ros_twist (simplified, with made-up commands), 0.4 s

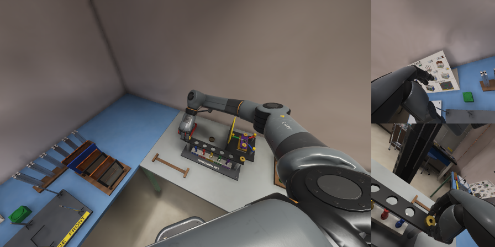R 523 -161 144, -5 3 -100, -69 72 5, 15, tips 13 31 123, 25 64 124, 6 59 123, -13 42 60. L 349 603 357, 0 1 -100, -23 -97 -1, 96, tips 17 13 122, 29 -106 123, 6 -107 125, -18 -107 121. Base. Head -17 48. Camera 127 -23 721, 64 -20 -74, -30 -95 0

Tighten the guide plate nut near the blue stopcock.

right_twist: {linear: {x: 0.002, y: -0.001, z: 0.009}, angular: {x: 0.00, y: -0.01, z: 0.49}}
right_gripper: {position: 0.019}
right_thumb: {thumb_x: -0.022, thumb_y: -0.062, thumb_z: 0.017}
right_index: {index_x: 0.003, index_y: 0.033, index_z: 0.008}
right_middle: {middle_x: 0.000, middle_y: 0.018, middle_z: 0.005}
right_ring: {ring_x: 0.000, ring_y: 0.000, ring_z: 0.002}
left_twist: {linear: {x: 0.000, y: 0.000, z: 0.000}, angular: {x: 0.00, y: 0.00, z: 0.00}}
left_gripper: {position: 0.096}
left_thumb: {thumb_x: 0.000, thumb_y: 0.000, thumb_z: 0.000}
left_index: {index_x: 0.000, index_y: 0.000, index_z: 0.000}
left_middle: {middle_x: 0.000, middle_y: 0.000, middle_z: 0.000}
left_ring: {ring_x: 0.000, ring_y: 0.000, ring_z: 0.000}
cmd_vel: {linear: {x: 0.000, y: 0.000}, angular: {z: 0.000}}
head: {pan: 0.00, tilt: 0.00}
